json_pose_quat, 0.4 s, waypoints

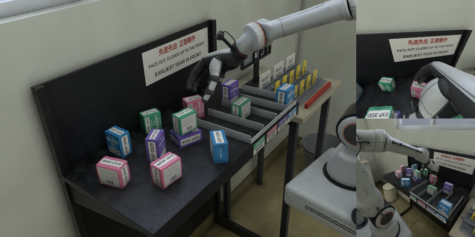R 564 169 138, 17 52 -83, 93 -37 -4, 98, tips 21 6 177, 34 125 178, 9 126 178, -14 57 94, -31 56 84. Base. Camera -262 942 651, 68 -55 -48, -66 -75 -8
{"arm": {"position": [0.564, 0.169, 0.138], "rotation": [0.177, -0.794, -0.535, -0.227], "gripper": 0.098, "thumb": [0.021, 0.006, 0.177], "index": [0.034, 0.125, 0.178], "middle": [0.009, 0.126, 0.178], "ring": [-0.014, 0.057, 0.094], "little": [-0.031, 0.056, 0.084]}, "base": [0.000, 0.000, 0.000]}

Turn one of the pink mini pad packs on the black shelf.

{"arm": {"position": [0.612, 0.140, 0.130], "rotation": [0.208, -0.763, -0.533, -0.301], "index": [0.034, 0.126, 0.178], "middle": [0.009, 0.127, 0.178], "ring": [-0.014, 0.057, 0.093], "little": [-0.030, 0.056, 0.084]}}
